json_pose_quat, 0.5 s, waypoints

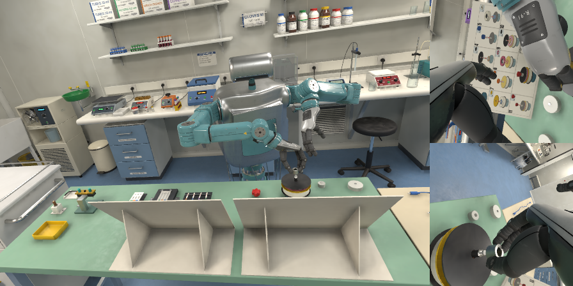R 537 -10 137, 34 5 -94, 3 100 6, 18, tips 14 29 124, 21 63 125, 4 61 125. L 580 62 243, 35 31 -88, -66 75 0, 96, tips 16 26 115, 22 -120 115, 4 -120 117. Base. Camera 1305 -445 715, -88 15 -44, 24 96 -14
{"right": {"position": [0.537, -0.010, 0.137], "rotation": [0.170, 0.019, 0.985, 0.029], "gripper": 0.018, "thumb": [0.014, 0.029, 0.124], "index": [0.021, 0.063, 0.125], "middle": [0.004, 0.061, 0.125]}, "left": {"position": [0.580, 0.062, 0.243], "rotation": [0.227, -0.341, 0.909, 0.085], "gripper": 0.096, "thumb": [0.016, 0.026, 0.115], "index": [0.022, -0.120, 0.115], "middle": [0.004, -0.120, 0.117]}, "base": [0.000, 0.000, 0.000]}

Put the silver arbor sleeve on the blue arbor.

{"right": {"position": [0.537, -0.007, 0.129], "gripper": 0.003, "thumb": [0.015, 0.037, 0.123], "index": [0.020, 0.059, 0.124], "middle": [0.004, 0.060, 0.125]}}
